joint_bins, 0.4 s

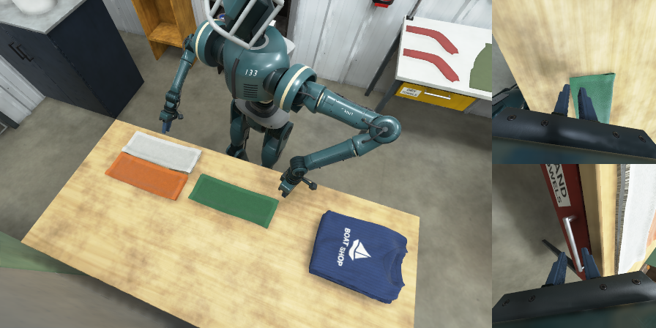R joints -32 52 -5 101 -149 26 -82, 342 -418 774, 60 4 -80, 77 27 58, 28. L joints 43 99 -84 135 -125 51 139, 259 375 921, 18 0 -98, 98 0 18, 17. Torso joints 494. Base. Camera 652 517 1936, -34 -32 -88, -65 76 -3

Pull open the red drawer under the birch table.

130 127 126 125 128 127 127 66 128 129 127 128 128 126 127 39 128 128 128 128
